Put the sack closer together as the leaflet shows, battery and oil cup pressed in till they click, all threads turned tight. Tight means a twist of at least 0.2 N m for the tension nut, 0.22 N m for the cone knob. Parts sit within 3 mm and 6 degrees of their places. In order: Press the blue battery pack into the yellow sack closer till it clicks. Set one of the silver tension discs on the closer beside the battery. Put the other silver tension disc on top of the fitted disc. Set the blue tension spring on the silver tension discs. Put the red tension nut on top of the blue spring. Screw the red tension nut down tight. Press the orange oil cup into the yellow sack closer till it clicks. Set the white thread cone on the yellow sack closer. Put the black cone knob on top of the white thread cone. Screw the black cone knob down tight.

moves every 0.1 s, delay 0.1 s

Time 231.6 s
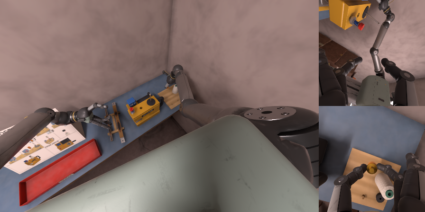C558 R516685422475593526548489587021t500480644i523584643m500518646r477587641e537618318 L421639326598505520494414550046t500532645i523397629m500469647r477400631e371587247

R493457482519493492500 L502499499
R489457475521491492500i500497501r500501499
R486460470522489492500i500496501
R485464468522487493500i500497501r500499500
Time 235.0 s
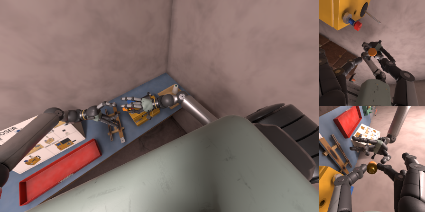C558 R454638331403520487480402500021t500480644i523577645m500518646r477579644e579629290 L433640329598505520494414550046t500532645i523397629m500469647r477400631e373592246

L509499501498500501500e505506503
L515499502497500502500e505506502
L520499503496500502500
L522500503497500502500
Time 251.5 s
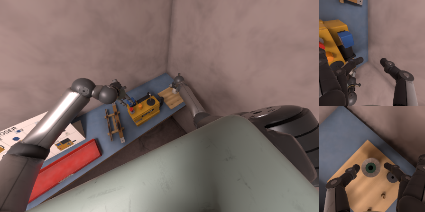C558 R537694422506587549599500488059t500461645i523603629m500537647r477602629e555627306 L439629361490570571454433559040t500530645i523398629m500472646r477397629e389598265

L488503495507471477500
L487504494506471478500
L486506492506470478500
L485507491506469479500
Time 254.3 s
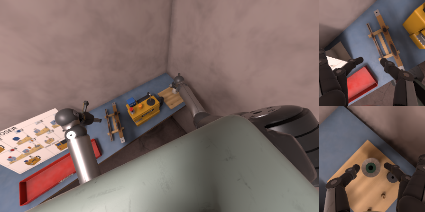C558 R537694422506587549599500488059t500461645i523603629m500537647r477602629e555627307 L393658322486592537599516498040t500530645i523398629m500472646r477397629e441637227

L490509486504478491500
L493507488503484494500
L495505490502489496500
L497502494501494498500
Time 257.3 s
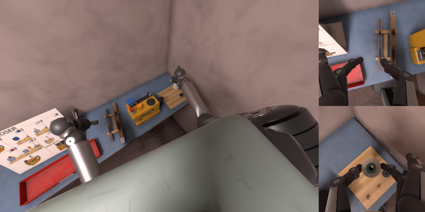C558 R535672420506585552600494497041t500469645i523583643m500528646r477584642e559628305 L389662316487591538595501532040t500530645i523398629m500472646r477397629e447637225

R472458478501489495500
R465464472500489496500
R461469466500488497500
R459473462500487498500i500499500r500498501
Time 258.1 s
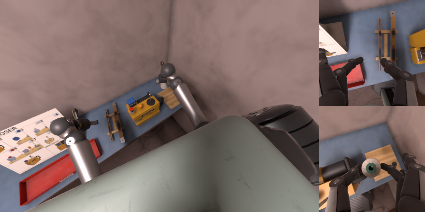C558 R504643393493585553594487533041t500469645i523577645m500528646r477578645e556632296 L389662316487591538595501532040t500530645i523398629m500472646r477397629e447637225

R467470460497488503500e460505482
R470469461496489504500
R473471464496491504500
R479475470497493504500
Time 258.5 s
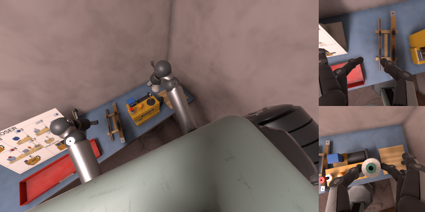C558 R490630376480586546587494549041t500469645i523578645m500528646r477578645e541634289 L389662316487591538595501532040t500530645i523398629m500472646r477397629e447637225

R486482477497495503500
R490489483498497503500
R494497489499498502500
R497505493499498501500
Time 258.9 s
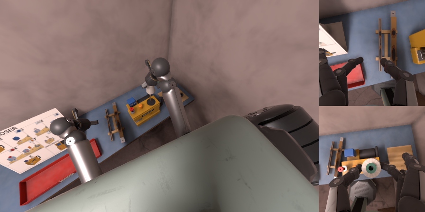C558 R483623367473587542584499555041t500469645i523578645m500528646r477578645e532633285 L389662316487591538595501532040t500530645i523398629m500472646r477397629e447637225

R499507497
R501506499
R501504499
R501502499
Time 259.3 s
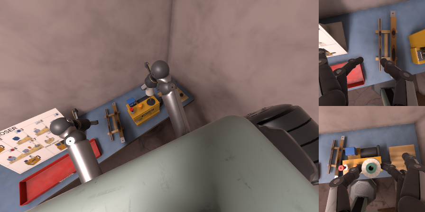C558 R483626366473587541583500556041t500469645i523578645m500528646r477578645e532634282 L389662316487591538595501532040t500530645i523398629m500472646r477397629e447637225

R501501499
R501501499
hold
hold
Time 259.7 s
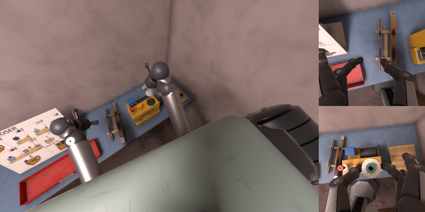C558 R483627366473587541583500556041t500469645i523578645m500528646r477578645e532634281 L389662316487591538595501532040t500530645i523398629m500472646r477397629e447637225

R501500499
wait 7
R501499499
hold
hold
hold
R500500501
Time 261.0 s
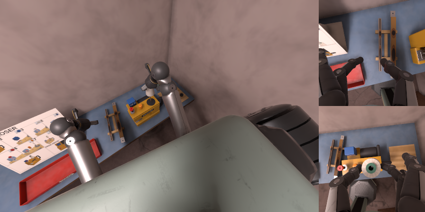C558 R483628366473587541583500556041t500469645i523578645m500528646r477578645e532634281 L389662316487591538595501532040t500530645i523398629m500472646r477397629e447637225

R500501502
R500502501500500501500
R500503500
R501504499
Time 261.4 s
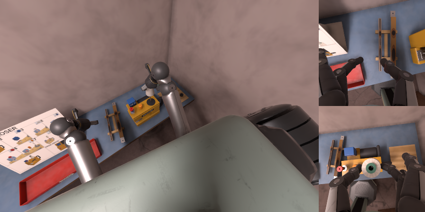C558 R483629367472587541583501556041t500469645i523578645m500528646r477578645e532634281 L389662316487591538595501532040t500530645i523398629m500472646r477397629e447637225

R501504499
R501505499
R501504499
R501503499
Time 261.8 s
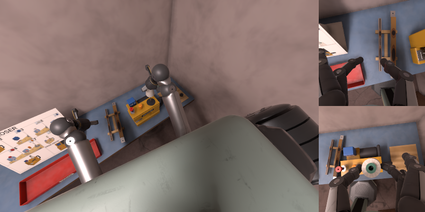C558 R483631367472587541583501556041t500469645i523578645m500528646r477578645e533635280 L389662316487591538595501532040t500530645i523398629m500472646r477397629e447637225

R500502499
hold
hold
hold
R501503499
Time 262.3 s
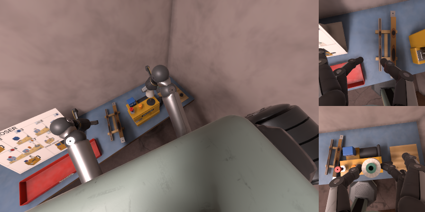C558 R483632367472587541583501556041t500469645i523578645m500528646r477578645e534635279 L389662316487591538595501532040t500530645i523398629m500472646r477397629e447637225

R501507499
R501510499
R501513499
R501517499
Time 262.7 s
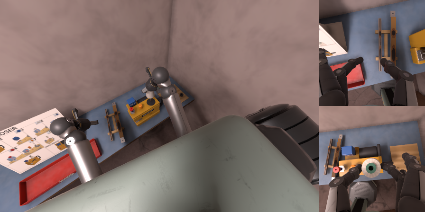C558 R483635367472587541583501556041t500469645i523578645m500528646r477578645e535635278 L389662316487591538595501532040t500530645i523398629m500472646r477397629e447637225

R500521499
R500523499
R501522499
R501519499
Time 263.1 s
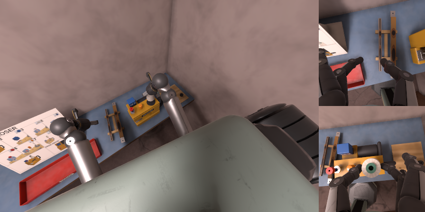C558 R483644367472587541583500556041t500469645i523578645m500528646r477578645e539637275 L389662316487591538595501532040t500530645i523398629m500472646r477397629e447637225

R501515499
R501512499
R500509499
R500505499
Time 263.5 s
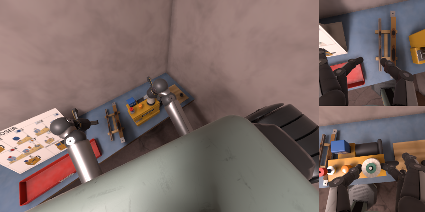C558 R483652367472587541583500556041t500469645i523578645m500528646r477578645e543637273 L389662316487591538595501532040t500530645i523398629m500472646r477397629e447637225

R501503499
R501501499
hold
hold
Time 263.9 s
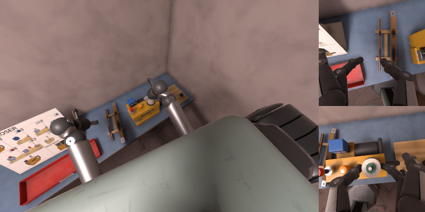C558 R483654367472587541583500556041t500469645i523578645m500528646r477578645e544637272 L389662316487591538595501532040t500530645i523398629m500472646r477397629e447637225

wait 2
Rt500508498m500489497
Rt500501500m500499500
Rt500499500m500501500
hold
Rt500499500m500500499
Rt500499500m500501500
Rt500495500i500502499m500505500r500502499
Rt500493500i500512494m500506500r500512494
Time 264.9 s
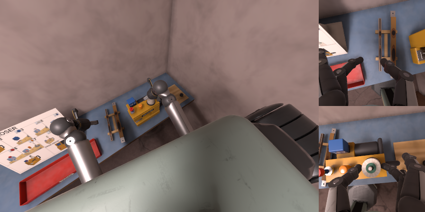C558 R483654367472587541583500556046t500467645i523578645m500530646r477578645e544637272 L389662316487591538595501532040t500530645i523398629m500472646r477397629e447637225

Rt500495500i500517491m500505500r500514492
Rt500498500i500514492r500514492
Ri500513491r500513491
Ri500509492r500510492
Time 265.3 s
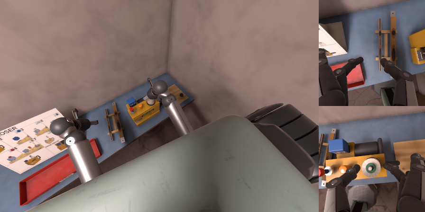C558 R483654367472587541583500556056t500462645i523593637m500535646r477592637e543637272 L389662316487591538595501532040t500530645i523398629m500472646r477397629e447637225

R500496499i500507494r500508494
R500489498i500503497r500505496
R500481499499501500500i500504496
R501473499499503500500i500504496
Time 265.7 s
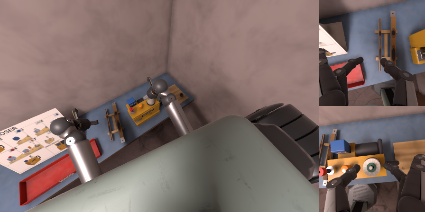C558 R483651367472587541583501556056t500462645i523599633m500536646r477602629e543637273 L389662316487591538595501532040t500530645i523398629m500472646r477397629e447637225

R501471500499504500500
R502474503498505500500e490497517
R507483507497506500500e490496516
R513492512497507500500e495497514
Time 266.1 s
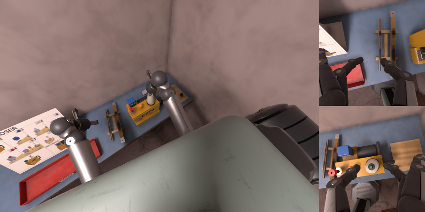C558 R483640368475588540587502550056t500462645i523599633m500536646r477603629e539636279 L389662316487591538595501532040t500530645i523398629m500472646r477397629e447637225

R522501518497510499500e501497513
R531509524497513499500e506498514
R538515527496515500500e510498514
R543520529495517500500e513498515
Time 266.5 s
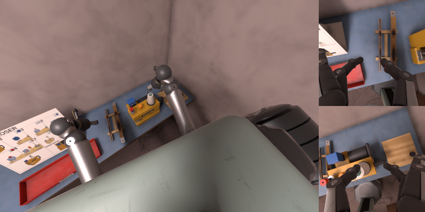C558 R494642377482590539594504535056t500462645i523599633m500536646r477603629e539635284 L389662316487591538595501532040t500530645i523398629m500472646r477397629e447637225

R546522530496518499500e516497516
R546523529497517499500
R546524528497516499500
R546525527498515499500
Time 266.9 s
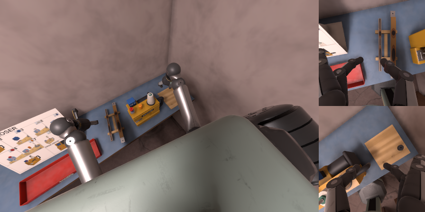C558 R514652390493593536600504509056t500462645i523599633m500536646r477603629e545634290 L389662316487591538595501532040t500530645i523398629m500472646r477397629e447637225

R546527526499513498500
R546529525499512498500
R543532523499510499500
R540535521500508499500
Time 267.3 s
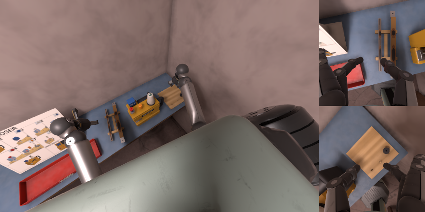C558 R534666402502594534599502489056t500462645i523599633m500536646r477603629e551632296 L389662316487591538595501532040t500530645i523398629m500472646r477397629e447637225

R536538519500507498500
R530541515500505499500
R522541511501503499500
R512537505501502499500e505496507
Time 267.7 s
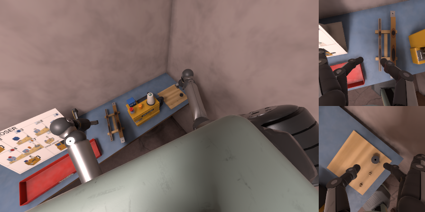C558 R549683410506594533598501480056t500462645i523599633m500536646r477603629e554630301 L389662316487591538595501532040t500530645i523398629m500472646r477397629e447637225

R505530501e504497506
R502521500i500504496e501498505
R500512499
hold
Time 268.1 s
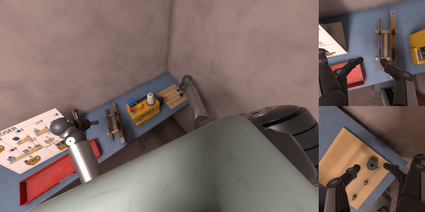C558 R552696411507594533598500479056t500462645i523598633m500536646r477603629e555629303 L389662316487591538595501532040t500530645i523398629m500472646r477397629e447637225

hold
Ri500504496
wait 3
Ri500504496
hold
hold
Ri500507494
hold
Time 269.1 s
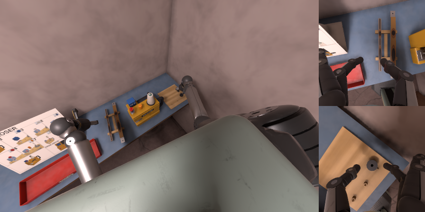C558 R552696411507594533598500479056t500462645i523598633m500536646r477603629e555629303 L389662316487591538595501532040t500530645i523398629m500472646r477397629e447637225

R499499499i500504496
hold
hold
Ri500503497
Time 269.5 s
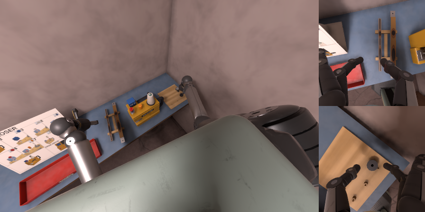C558 R552696411507594533598500479056t500462645i523600632m500536646r477603629e555629303 L389662316487591538595501532040t500530645i523398629m500472646r477397629e447637225

R500498499i500504496
R500499499t500502500i500504497m500499500
R500501498t500501500m500498500
R500505497500501499500t500506499i500501499m500491499r500499501
R500510497t500503500i500501499m500498500r500500499
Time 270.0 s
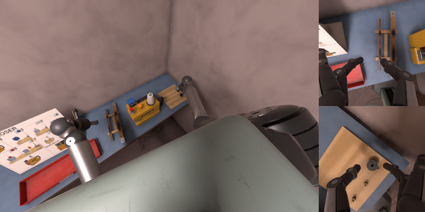C558 R552697411507594533598500478054t500463645i523602630m500535646r477603629e555629303 L389662316487591538595501532040t500530645i523398629m500472646r477397629e447637225

R500513497t500505500m500494500r500499500
R500515497499500500500t500500501m500502501r500501499
R499515498i500501499r500504496
R500510499t500499500r500504496
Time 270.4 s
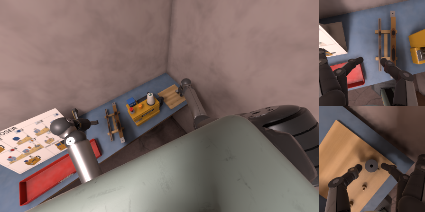C558 R552704410508594532598499478046t500467645i523602630m500530646r477600632e554629304 L389662316487591538595501532040t500530645i523398629m500472646r477397629e447637225

R500506499
R500502499r500504497
hold
Rr500503497
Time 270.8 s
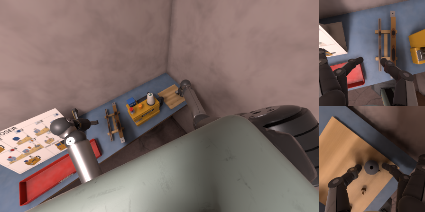C558 R552706410508594532598499478049t500466645i523602629m500532647r477601630e554628305 L389662316487591538595501532040t500530645i523398629m500472646r477397629e447637225

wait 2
Rt500503500m500496500
Rt500505500m500495500
Rm500495500
Rt500505500m500495500
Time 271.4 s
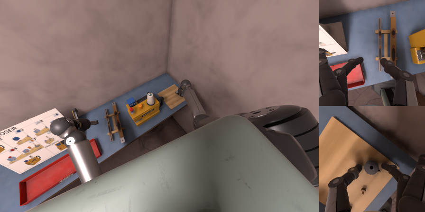C558 R552706410508594532598499478044t500468645i523603629m500530647r477603629e554628305 L389662316487591538595501532040t500530645i523398629m500472646r477397629e447637225

Rt500505500m500495500
Rt500505500m500495500
Rt500505500m500495500
Rt500501500m500497499r500499501
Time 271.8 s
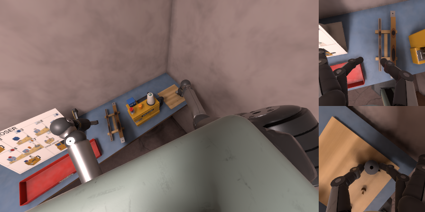C558 R552706410508594532598499478034t500473645i523603629m500525647r477603629e554628305 L389662316487591538595501532040t500530645i523398629m500472646r477397629e447637225

Rt500505498i500497502m500491497r500497503
Rt500509497i500494505m500485495r500494505
Rt500511497i500494505m500484495r500494505
Ri500494505m500483495r500494505
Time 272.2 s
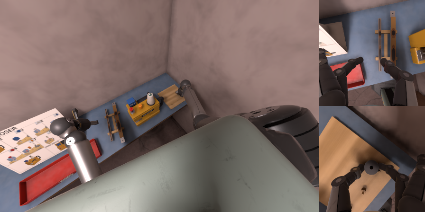C558 R552706410508594532598499478031t500474645i523600631m500523646r477601631e554628305 L389662316487591538595501532040t500530645i523398629m500472646r477397629e447637225

R500495499t500511497i500494505r500494505
R500489499i500493505r500494505
R500484497501500500500i500493504r500493505
R500481496i500493504
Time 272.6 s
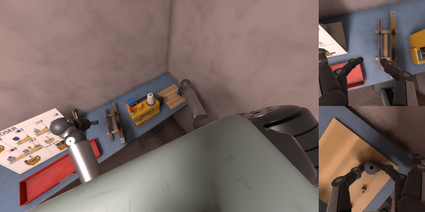C558 R552704411508594532598499478030t500475645i523593637m500522646r477594637e554628304 L389662316487591538595501532040t500530645i523398629m500472646r477397629e447637225

R500480491501500500500i500493504
R499479482502500499500i500493504r500498501
R499479474i500493504r500498501
R499477471500500500500r500497501
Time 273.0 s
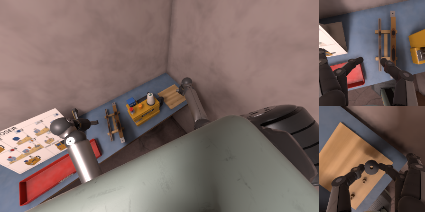C558 R552696406509594534598499478030t500475645i523584642m500522646r477588640e556631297 L389662316487592538595501532040t500530645i523398629m500472646r477397629e447637225

R500480474498500501500i500496502r500497502
R500487482r500496502
R500493490r500496502
hold
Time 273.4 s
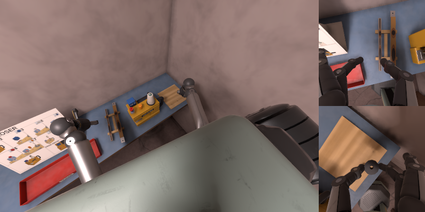C558 R552688397508594533598499478030t500475645i523579645m500522646r477585642e557635288 L389662316487591538595501532040t500530645i523398629m500472646r477397629e447637225

hold
Ri500499500r500497501
R500498499
hold
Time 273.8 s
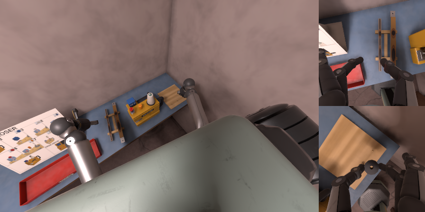C558 R552688395508594533598499478030t500475645i523578645m500522646r477580644e557635287 L389662316487591538595501532040t500530645i523398629m500472646r477397629e447637225

Rr500498501
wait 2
B496499500
B485497500
B470494500
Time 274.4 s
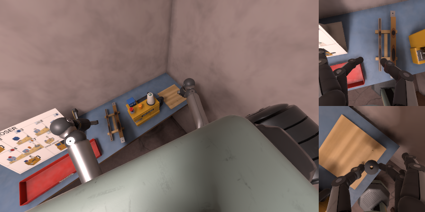C558 R552688395508594533598499478030t500475645i523577645m500522646r477577645e557635286 L389663316487592538595501532040t500530645i523398629m500472646r477397629e447637224

B456491500
B449490499
B447490499
B452491499
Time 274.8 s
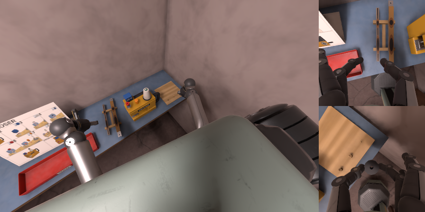C558 R552687394508594533598499478030t500475645i523577645m500522646r477577645e558635285 L389662315487591538595501532040t500530645i523398629m500472646r477397629e448637223

B464492500
B479495500
hold
hold
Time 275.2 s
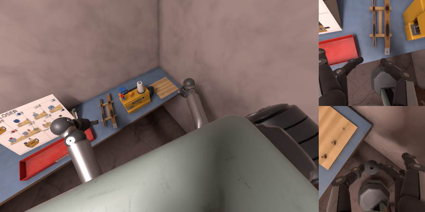C558 R551687397508594533598500478030t500475645i523577645m500522646r477577645e555635289 L388662317486591538595501532040t500530645i523398629m500472646r477397629e445637228

hold
hold
hold
hold
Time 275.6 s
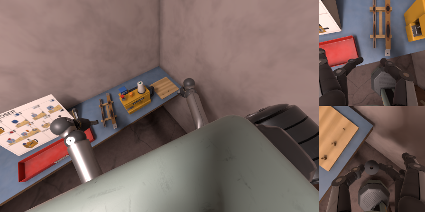C558 R552688395508594532598499478030t500475645i523577645m500522646r477577645e558635286 L389663316487592538595501532040t500530645i523398629m500472646r477397629e448637224

hold
hold
hold
hold
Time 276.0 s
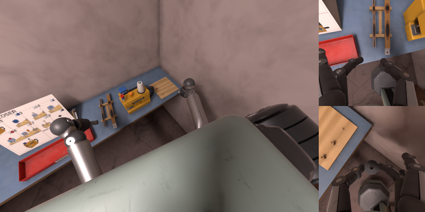C558 R552688396508594533598499478030t500475645i523577645m500522646r477577645e557635287 L389662316487591538595501532040t500530645i523398629m500472646r477397629e447637225

R495494498500497499500
R489488498500494499500
R483482499499490498500
R477479500499486497500
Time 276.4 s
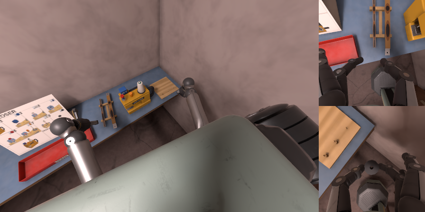C558 R549685395508594533598498482030t500475645i523577645m500522646r477577645e557635287 L389662316487591538595501532040t500530645i523398629m500472646r477397629e447637225

R471475501499482497500
R467474501498480497500
R467475501498478497500
R468476501498477498500
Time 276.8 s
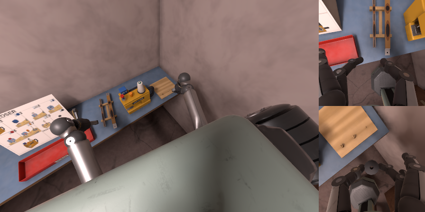C558 R537675396503595532599494508030t500475645i523577645m500522646r477577645e554634290 L389662316487591538595501532040t500530645i523398629m500472646r477397629e447637225

R467477501498476498500
R468479501498476498500
R469481501498477498500
R470482501498477498500
